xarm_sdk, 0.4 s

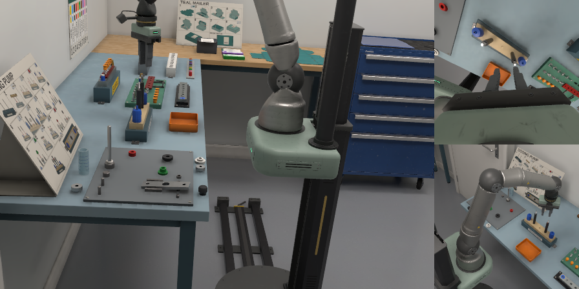R 493 -127 221, 0 0 -100, 61 -79 0, 29. Base. Camera 348 1527 598, -7 -93 -37, -100 4 7
arm.set_servo_cartesian([492.9, -127.0, 221.0, -179.8, -0.1, 37.7])
arm.set_gripper_position(224)
base.move(0.0, 0.0, 0.0)

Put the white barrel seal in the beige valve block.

arm.set_servo_cartesian([440.9, -49.0, 190.1, -179.9, -0.1, 27.9])
arm.set_gripper_position(270)
base.move(0.0, 0.1, 0.0)
